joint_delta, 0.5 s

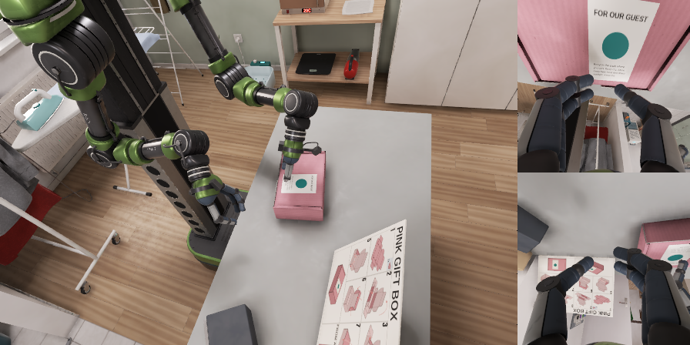R joints -2 -31 139 -48 -79 -82, 375 -311 1051, 52 -10 -85, -1 99 -13, 28, tips 0 -23 146, 12 22 147, -12 22 147. L joints -29 18 89 40 -87 139, 466 -103 1002, -25 -7 -97, 18 -98 3, 29, tips 0 24 146, 12 -23 147, -12 -22 146. Torso joints 759. Base. Camera 710 -647 1769, -34 53 -78, 93 31 -19

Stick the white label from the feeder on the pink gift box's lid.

R498502499497496497514t500492500i500508500m500508500 L656506407814399491513t500507500i500492500m500491500 B500500500
